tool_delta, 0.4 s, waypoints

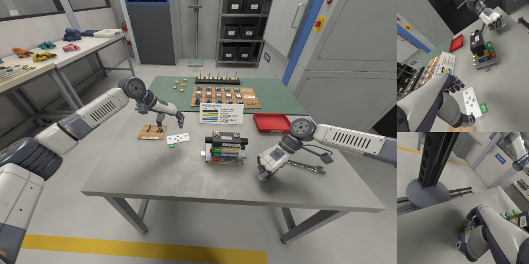R 268 528 306, 0 100 0, -89 0 -45, 5, tips 17 32 107, 19 60 108, 7 45 64, -10 43 57, -22 42 51. L -119 423 484, 0 100 0, -93 0 -37, 70, tips 15 -4 125, 21 -90 126, 4 -90 125, -12 -90 122, -27 -91 109. Base. Head -2 43. Camera 533, 0 68 73, 100 0 0

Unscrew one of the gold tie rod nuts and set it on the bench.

R500500505500500500501t500499500i500501500m500500500r500500500l500500500 L500500500t500500500i500500500m500500500r500500500l500499500 B500500500
